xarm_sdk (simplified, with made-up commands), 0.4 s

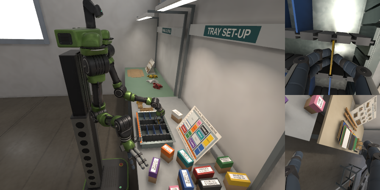R 299 -546 1135, 42 -65 -63, 35 -53 77, 126, tips 0 -75 146, 12 74 147, -12 74 147. L 558 88 914, -9 0 -100, 100 0 -9, 3, tips 0 9 145, 12 -11 146, -12 -10 146. Base. Camera 257 -1029 1791, 10 89 -45, 99 -10 2
right.set_servo_cartesian([299.2, -546.4, 1135.0, 129.3, 0.0, 33.3])
right.set_gripper_position(850)
right.move_thumb(0.0, -74.9, 145.6)
right.move_index(11.5, 73.7, 146.7)
right.move_middle(-11.5, 73.7, 146.7)
left.set_servo_cartesian([557.6, 88.0, 914.4, -175.0, 0.0, 90.0])
left.set_gripper_position(19)
left.move_thumb(0.0, 9.5, 144.7)
left.move_index(11.5, -10.5, 145.9)
left.move_middle(-11.5, -10.3, 146.0)
base.move(0.0, 0.0, 0.0)

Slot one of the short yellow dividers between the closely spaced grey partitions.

right.set_servo_cartesian([299.2, -546.6, 1135.0, 129.3, 0.0, 33.3])
right.move_thumb(0.0, -74.8, 145.6)
right.move_index(11.5, 73.6, 146.8)
right.move_middle(-11.5, 73.6, 146.8)
left.set_servo_cartesian([556.7, 91.5, 949.7, -175.0, 0.0, 90.5])
left.set_gripper_position(37)
left.move_thumb(0.0, 11.6, 144.7)
left.move_index(11.5, -11.9, 145.9)
left.move_middle(-11.5, -12.7, 146.0)
base.move(0.1, 0.1, 0.0)
